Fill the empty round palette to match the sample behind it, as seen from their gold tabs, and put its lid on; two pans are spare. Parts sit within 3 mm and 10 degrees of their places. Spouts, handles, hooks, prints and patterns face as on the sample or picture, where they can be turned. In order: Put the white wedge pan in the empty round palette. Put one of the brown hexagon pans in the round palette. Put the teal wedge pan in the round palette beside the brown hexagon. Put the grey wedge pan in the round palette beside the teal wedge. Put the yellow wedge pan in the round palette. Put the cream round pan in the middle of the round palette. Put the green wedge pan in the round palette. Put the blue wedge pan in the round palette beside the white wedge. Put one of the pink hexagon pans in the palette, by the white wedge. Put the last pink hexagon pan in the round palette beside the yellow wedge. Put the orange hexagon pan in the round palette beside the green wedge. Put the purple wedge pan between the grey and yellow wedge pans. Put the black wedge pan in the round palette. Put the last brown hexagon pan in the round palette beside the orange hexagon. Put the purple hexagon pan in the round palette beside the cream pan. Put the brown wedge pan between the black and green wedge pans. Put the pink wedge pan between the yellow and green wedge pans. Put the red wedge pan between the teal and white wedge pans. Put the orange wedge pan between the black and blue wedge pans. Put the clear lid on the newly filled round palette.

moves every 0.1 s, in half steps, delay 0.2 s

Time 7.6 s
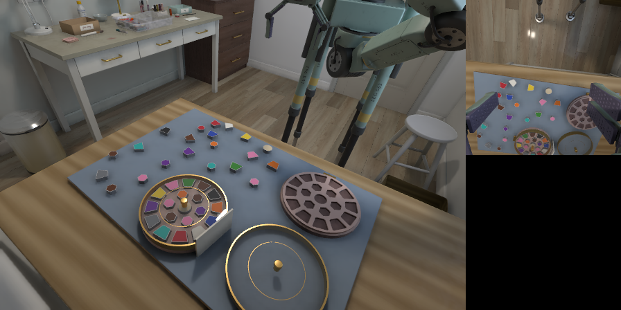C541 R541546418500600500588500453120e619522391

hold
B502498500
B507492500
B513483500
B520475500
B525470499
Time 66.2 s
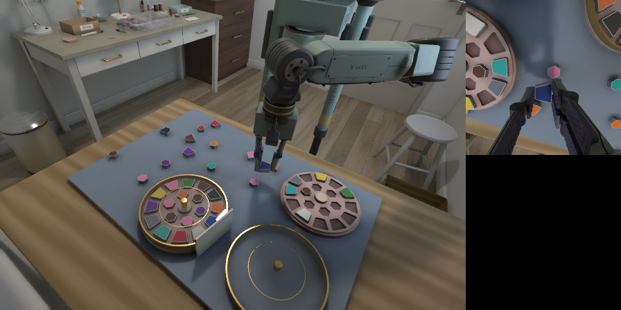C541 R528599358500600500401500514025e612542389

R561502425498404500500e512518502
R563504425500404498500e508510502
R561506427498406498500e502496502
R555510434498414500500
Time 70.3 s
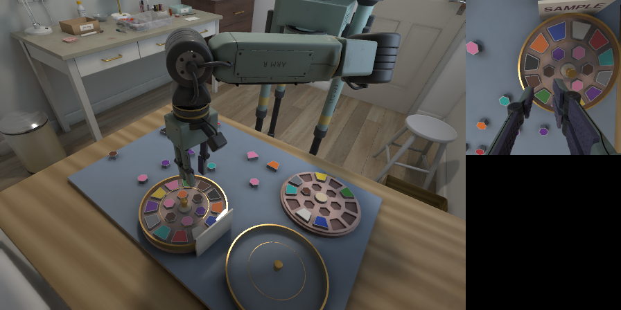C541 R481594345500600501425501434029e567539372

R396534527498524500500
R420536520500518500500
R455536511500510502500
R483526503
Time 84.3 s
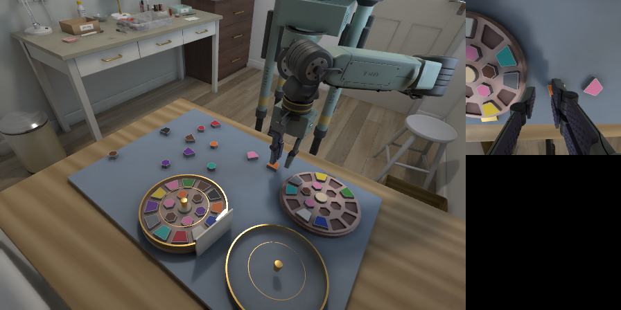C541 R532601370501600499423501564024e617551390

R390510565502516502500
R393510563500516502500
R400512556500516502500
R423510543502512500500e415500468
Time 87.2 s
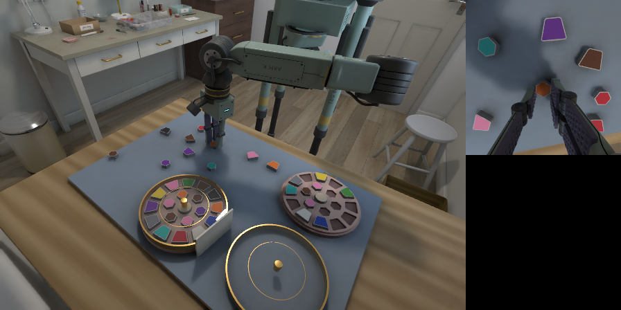C541 R494609392500600500438500578021e582548372

R500474500
R507468497
R521476490500504498500
R545484473500512498500
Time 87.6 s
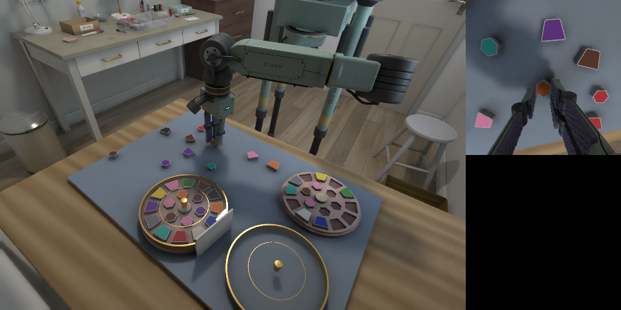C541 R494606392499600500438500578021e583547373

R575484455500520500500
R596486443500524500500
R606488437500528500500
R606490437500528498500
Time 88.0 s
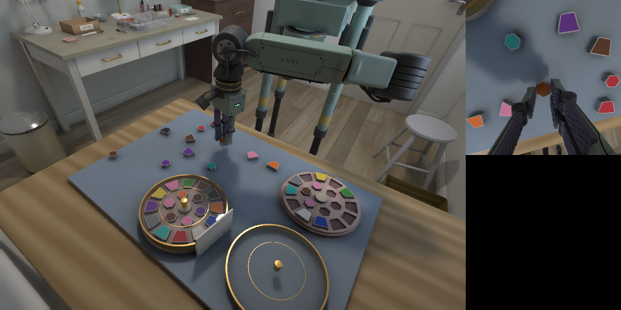C541 R506602385499600500447500585021e599550378

R607490437498528498500e591500564
R607494437498528498500e582496567
R608496435498528498500e571490568
R607500437500528498500e558498562
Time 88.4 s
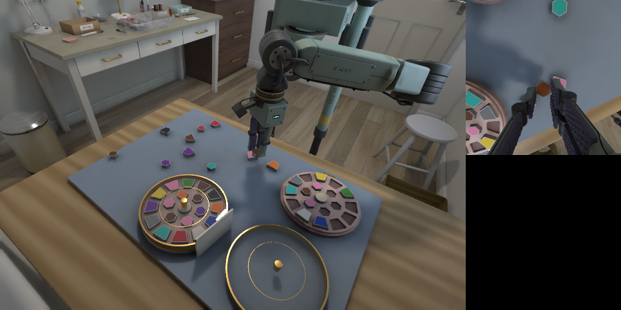C541 R529599371499600500466500594021e619553391

R610502435500530498500e550512554
R606506437500528500500e542502552
R601508438498526500500e533490548
R587510449498524500500e524502534
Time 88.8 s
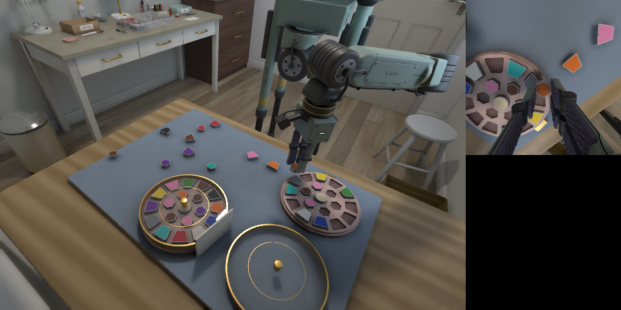C541 R552600357499600501486499599021e630553403

R556514467498516498500
R528514482498508498500
hold
hold
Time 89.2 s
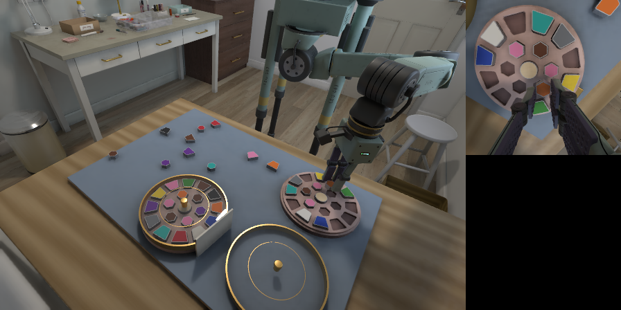C541 R568602348499600500500500600021e634554408

hold
R498508502
R496518501
R498522500
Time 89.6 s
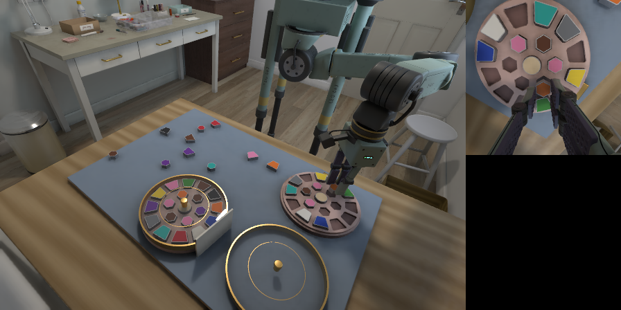C541 R569602347500600500501500600021e634555408

R500518500
R500510500
hold
hold
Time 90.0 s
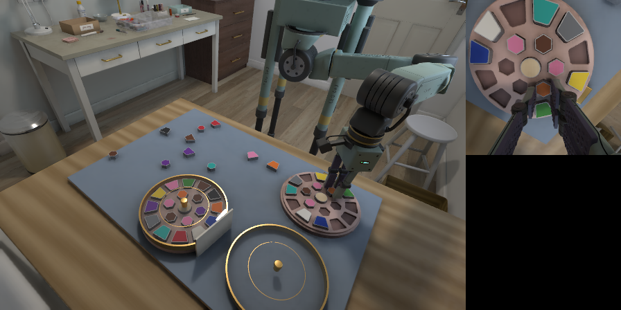C541 R569606347500600500501500600021e634556408

R498502500500500500510
R498502500500500500503
R500492500
R500478500
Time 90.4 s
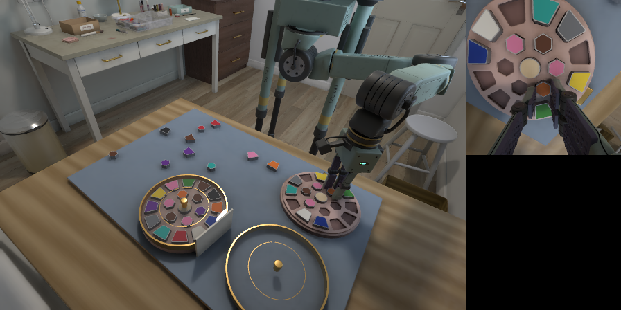C541 R568607347500600500501500600022e634557408

R493474503500502500500
R478482508500506500500
R449490518500512500500
R416494531500520500500
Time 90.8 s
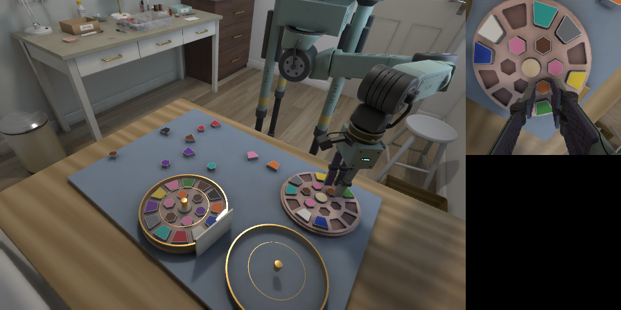C541 R568603347500600500502500600024e634555408

R394496539500526500500
R385496541500528500500
R385496543502528500500
R385498543502528502500
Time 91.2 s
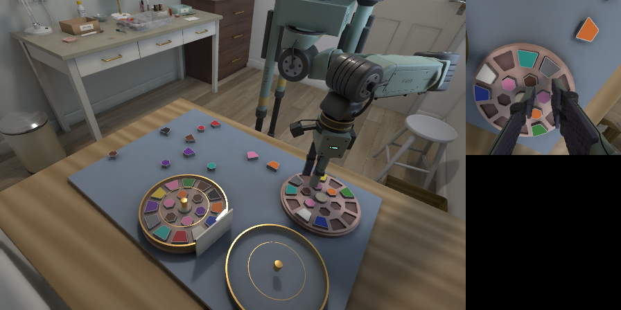C541 R548602355500600499518500598024e625552397

R383502543500528502500
R385504541500528500500
R385506541502528500500
R383506543502528502500
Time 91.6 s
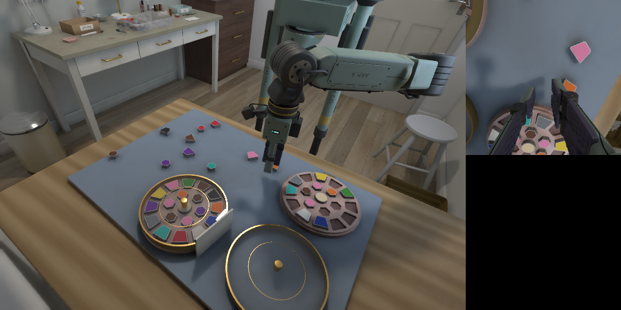C541 R526601363500600500536500593024e613550387

R385508541500528502500
R383508543500528502500
R387508541500526502500
R389510540500528502500
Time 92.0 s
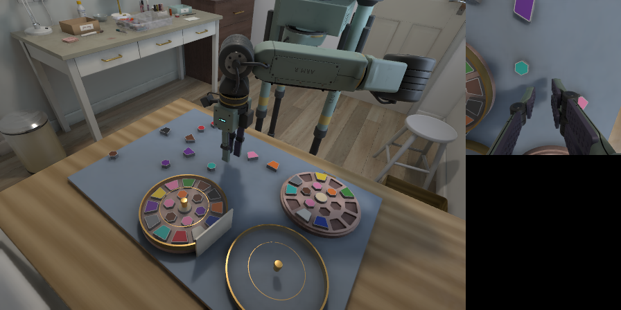C541 R498603374501600500557500582024e584548373

R409508532500522502500
R438506522500514502500
R467504511500508502500
R489502504
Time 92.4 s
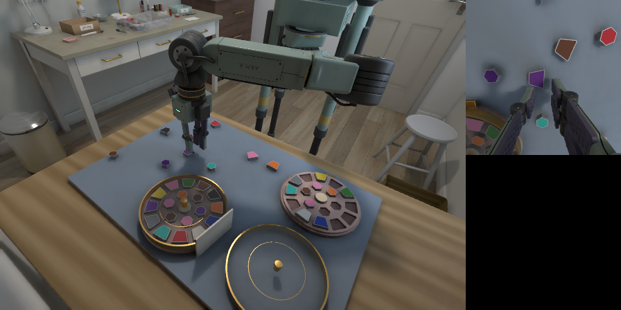C541 R478605381501600500570500571024e567548369

R498500500
hold
hold
hold
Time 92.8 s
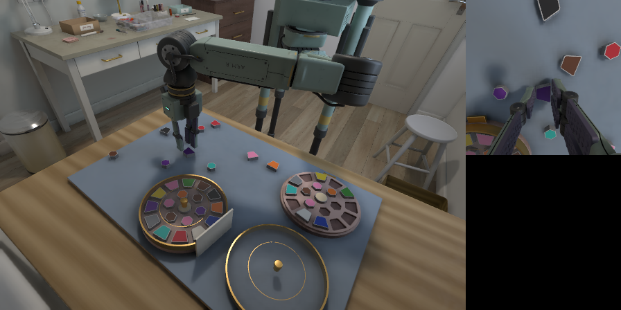C541 R473605383500600500573500569024e563548369

R518478481
R537454463
R544446454
R542454458
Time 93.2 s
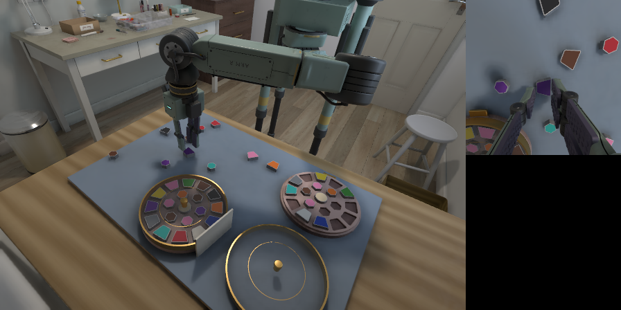C541 R476602380500600500573500569024e564548369

R526472473
R508490490
hold
hold
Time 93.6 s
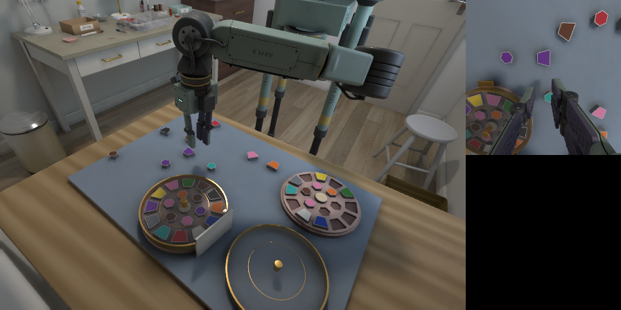C541 R483594373499600500573500569024e573545371

R481522521500500500508
R463542539
R455554548
R460548543
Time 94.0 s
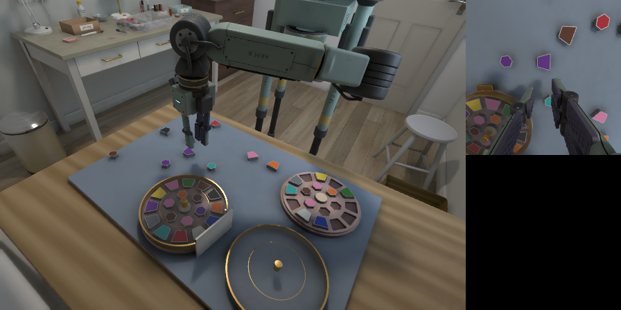C541 R479598377500600500573500569029e569546370

R476530528
R490512508500500500500
R500500500
hold
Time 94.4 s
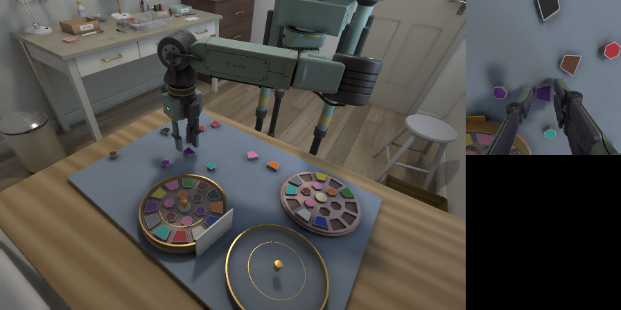C541 R473605383500600500573500569032e563548369

hold
hold
R500508498
R500518498
R500520500
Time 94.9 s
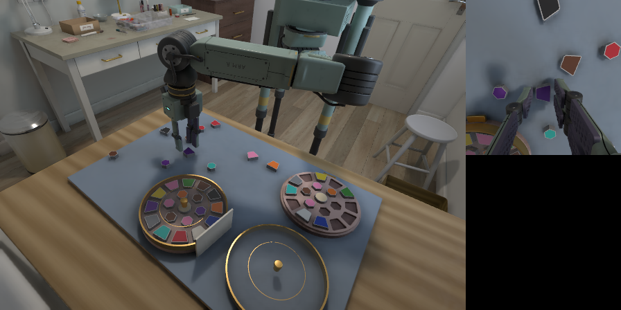C541 R473606383500600500573500569032e563549369

R500516500
R500510500
hold
hold
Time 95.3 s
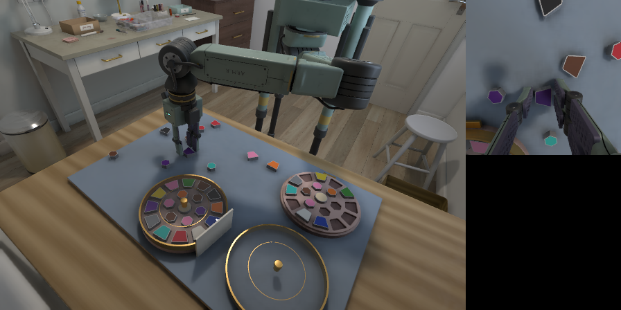C541 R473609383500600500573500569032e563550369

hold
R500500500500500500488
hold
hold
hold
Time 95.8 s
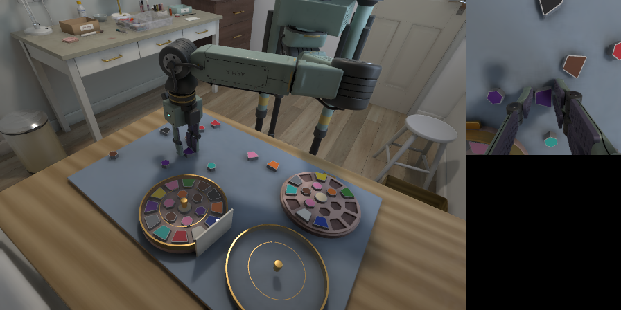C541 R473609383500600500573500569029e563550369

hold
R500500500500500500493
R500490500500500500504
R500474500
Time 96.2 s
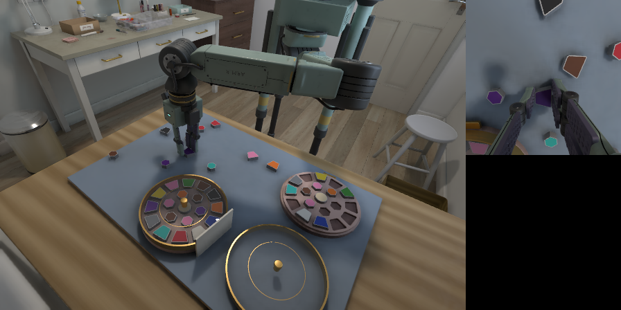C541 R473609383500600500573500569025e563550369

R507468497500498500500
R520476494500492500500
R546484487500482500500
R578486478500470500500
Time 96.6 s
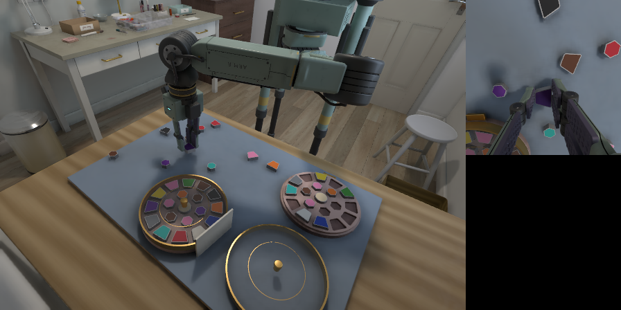C541 R475604382500600500572500570025e563548369

R602486471500462500500
R613488467502458498500
R615492467502456498500
R613494469500456498500
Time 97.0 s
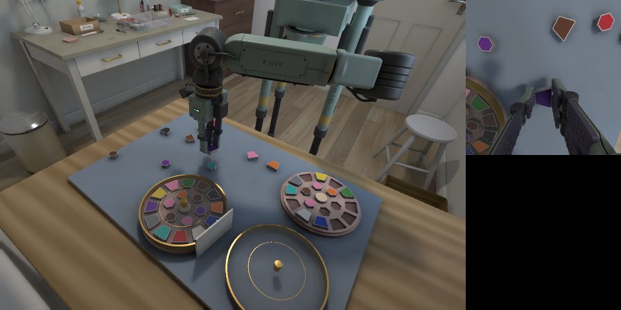C541 R492601377499600500553501585025e580546372

R613494469500456498500
R613494467500456498500e596506557
R613496467500456498500
R611500468500458498500
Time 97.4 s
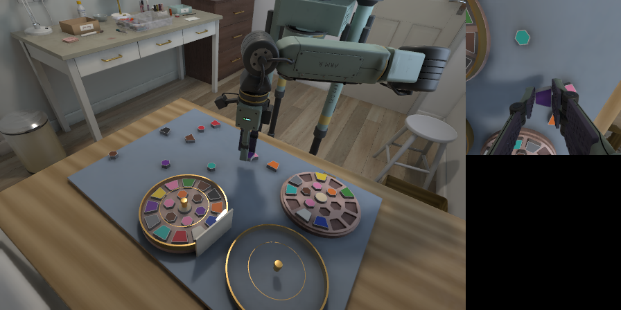C541 R520600369499600500518500598025e609546385

R609504468500458498500
R607506468500458500500
R589510474500466500500
R559514484500478498500
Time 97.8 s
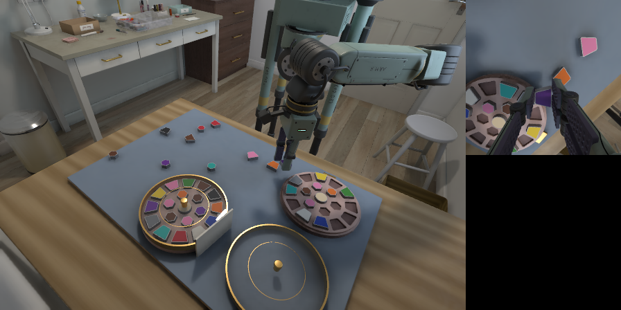C541 R541600362500600500490500600025e623547396

R530512492498488498500
R509506496
hold
hold
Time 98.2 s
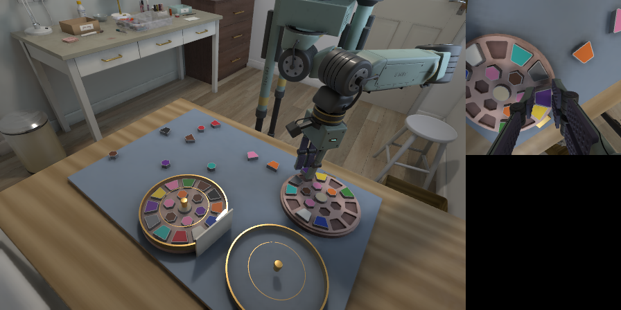C541 R553602359500600500475500597025e631549405

hold
R500508502
R500518502
R500522502
R500518500
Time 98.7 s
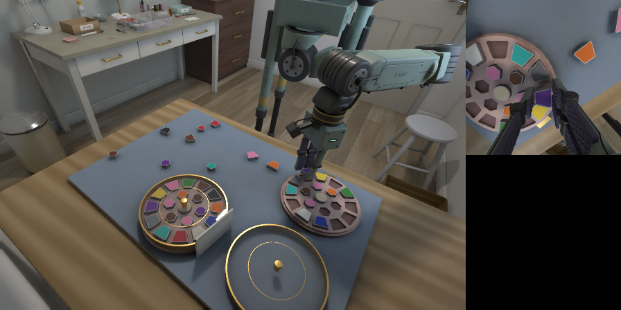C541 R553603359500600500475500597025e630550405

R500510500
R500506500
hold
hold
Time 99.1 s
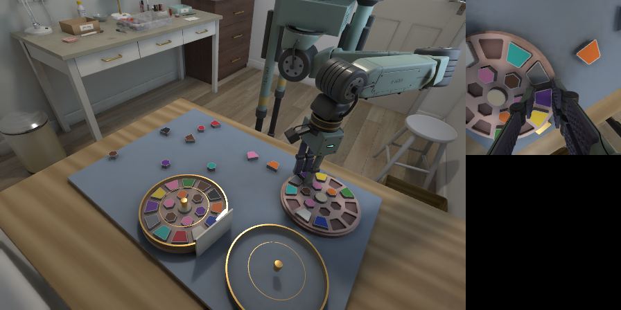C541 R553607359500600500475500597025e631551405

R500500500502500500510
R500500500502500500503
R500494500500500500500
R500478500
R491474504500502500500
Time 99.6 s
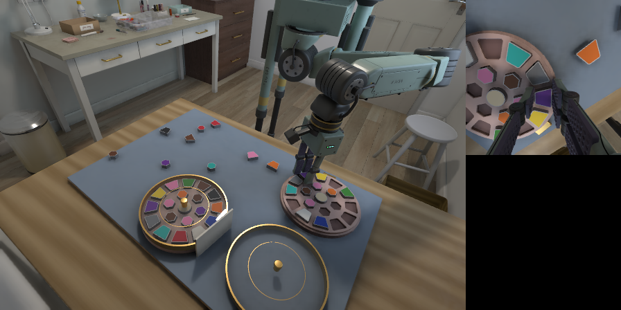C541 R553607359500600500475500597028e631551405

R478482510500506500500
R448490524500512500500
R414494539500518500500
R389496550500524500500
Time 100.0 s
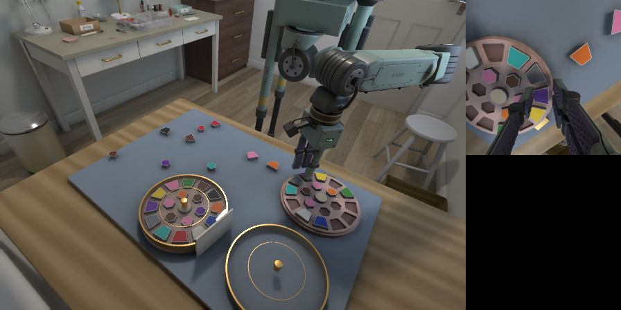C541 R551603360500600500477500597028e630549404

R380498554500526500500
R380500554500526500500
R377502558500526500500
R380504556502526502500
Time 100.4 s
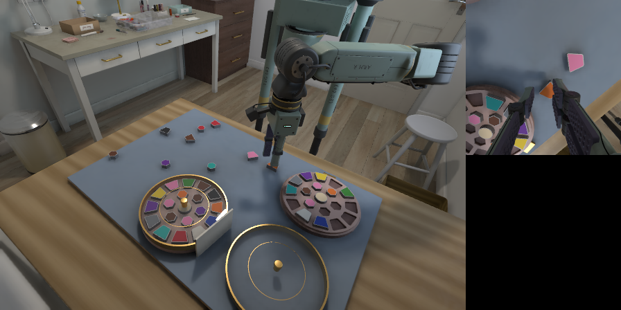C541 R526602372500600500496500600028e611544388

R378504556502526502500
R380504554500526502500
R378504554500526502500
R380506554500526502500
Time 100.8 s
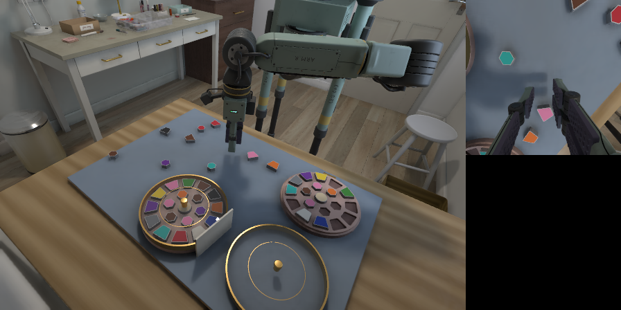C541 R503602383501600500513500599028e592542378

R382508553502526502500
R380508554502526502500
R382508553500524502500
R403506543500522502500
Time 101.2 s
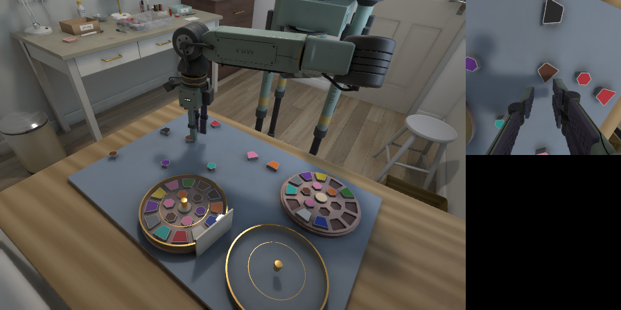C541 R476604395500600500533500595028e563541372

R435504527500514502500
R465502513500508502500
hold
R498502500
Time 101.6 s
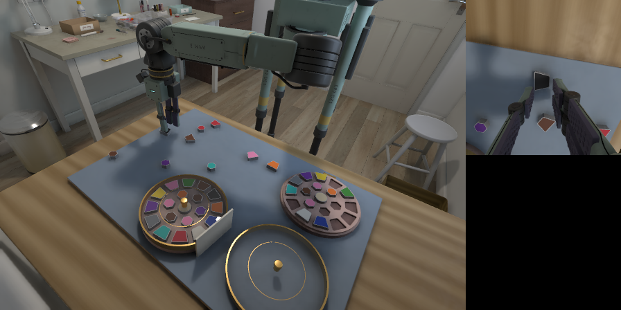C541 R455605406500600500547500588028e539542374

hold
hold
hold
R500508500500498500505
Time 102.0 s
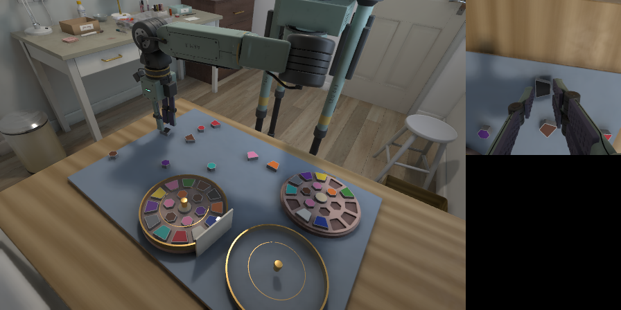C541 R454605406500600500548500588028e539542373

R500518498
R500520498
R500516500
R500510500
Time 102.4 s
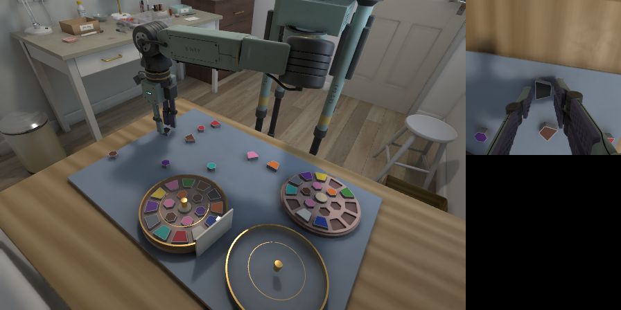C541 R454608405500600500547500588033e539543373

hold
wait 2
R500500500500500500487
hold
hold
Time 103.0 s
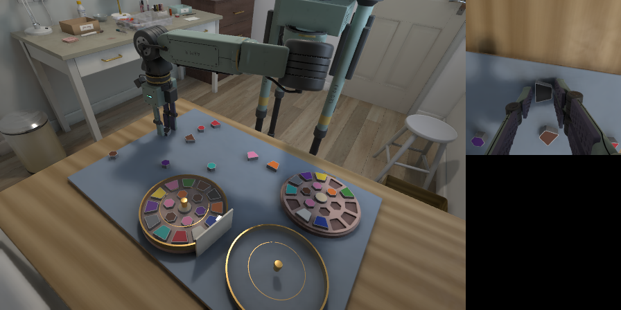C541 R454609405500600500547500588033e539544373

hold
hold
hold
R500500500500500500494
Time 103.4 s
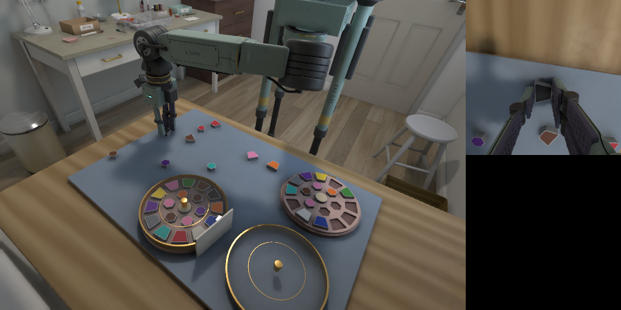C541 R454609405500600500547500588025e539544373

hold
R500490500
R500474500
R507468495500498500500
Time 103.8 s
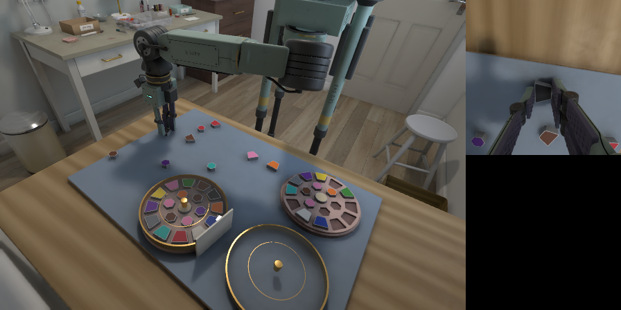C541 R454609405500600500547500588025e539544373

R519476488500494500500
R542484474500488500500
R571488456500478500500
R593490440500472500500
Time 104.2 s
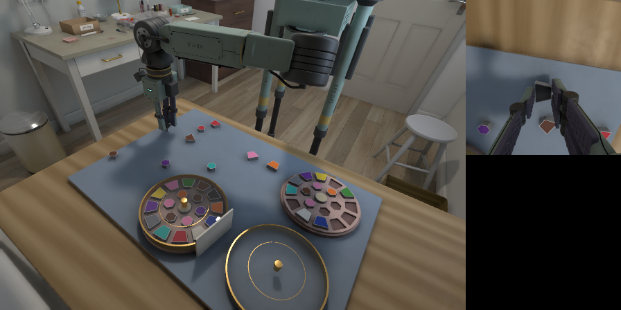C541 R456604404500600500546500589025e541541373

R602492436502468498500
R604494434500468498500e615502506
R604494434500468498500
R604494434500468498500
